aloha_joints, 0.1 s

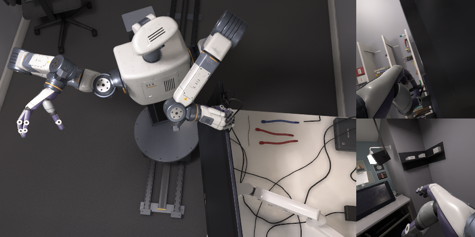R joints 67 125 1 139 79 -92 119, 285 -437 1352, 87 -15 -46, 3 -94 35, 96, tips 15 -12 123, 21 106 124, 4 106 125, -13 107 122, -28 104 102. L joints 160 7 -128 110 105 -114 59, 395 195 1240, -31 85 -42, -93 -36 -4, 1, tips 18 -34 107, 19 -55 108, 6 -45 62, -10 -43 55, -22 -42 50. Torso joints 642. Base. Camera 808 -92 2354, -38 8 -92, 32 95 -5
[2.790, 0.113, -2.239, 1.918, 1.839, -1.994, 1.024, 0.01, 0.018, -0.034, 0.107, 0.019, -0.055, 0.108, 0.006, -0.045, 0.062, -0.010, -0.043, 0.055, -0.022, -0.042, 0.050, 1.171, 2.178, 0.014, 2.424, 1.384, -1.605, 2.083, 1.00, 0.015, -0.012, 0.123, 0.021, 0.106, 0.124, 0.004, 0.106, 0.125, -0.013, 0.107, 0.122, -0.028, 0.104, 0.102, 0.642, 0.000, 0.000, 0.000]

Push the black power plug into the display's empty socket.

[2.784, 0.112, -2.240, 1.925, 1.841, -1.990, 1.037, 0.00, 0.019, -0.042, 0.102, 0.020, -0.047, 0.104, 0.006, -0.045, 0.062, -0.011, -0.043, 0.055, -0.022, -0.042, 0.051, 1.171, 2.178, 0.013, 2.424, 1.383, -1.605, 2.083, 1.00, 0.015, -0.012, 0.123, 0.021, 0.106, 0.124, 0.004, 0.106, 0.125, -0.013, 0.107, 0.122, -0.028, 0.104, 0.102, 0.642, 0.000, 0.000, 0.000]
